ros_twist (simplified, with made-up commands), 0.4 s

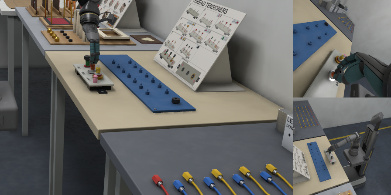R 427 2 74, 1 0 -100, -16 -99 0, 17, tips 16 24 104, 21 53 105, 6 55 104. Base. Camera 35 -1535 470, 34 89 -31, 94 -33 8

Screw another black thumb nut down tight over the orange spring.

twist: {linear: {x: -0.001, y: 0.002, z: -0.002}, angular: {x: -0.01, y: 0.01, z: -1.73}}
gripper: {position: 0.002}
thumb: {thumb_x: 0.000, thumb_y: 0.000, thumb_z: 0.000}
index: {index_x: 0.000, index_y: 0.000, index_z: 0.000}
middle: {middle_x: -0.001, middle_y: 0.001, middle_z: 0.002}
cmd_vel: {linear: {x: 0.000, y: 0.000}, angular: {z: 0.000}}
